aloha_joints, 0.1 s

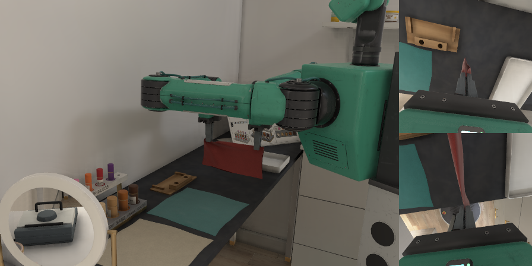R joints 92 10 -95 114 -91 85 -105, 404 63 160, 1 0 -100, 49 -87 0, 3. L joints 91 38 -93 102 90 -86 93, 580 159 160, 0 -1 -100, 48 -88 1, 3. Torso joints 609. Base. Camera -581 1009 567, 79 -55 -26, -56 -83 3
[1.580, 0.669, -1.631, 1.786, 1.569, -1.510, 1.619, 0.03, 1.605, 0.180, -1.654, 1.994, -1.586, 1.485, -1.835, 0.02, 0.609, 0.000, 0.000, 0.000]

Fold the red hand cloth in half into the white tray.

[1.580, 0.667, -1.632, 1.784, 1.566, -1.509, 1.621, 0.05, 1.603, 0.181, -1.654, 1.995, -1.585, 1.484, -1.836, 0.05, 0.609, 0.000, 0.000, -0.009]
